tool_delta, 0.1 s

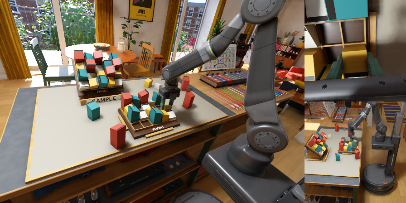R 138 441 684, 0 100 0, 87 0 49, 44. Base. Camera 515, 7 51 85, 99 -14 0

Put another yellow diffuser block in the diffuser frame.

R499500501500500500510 B500500500
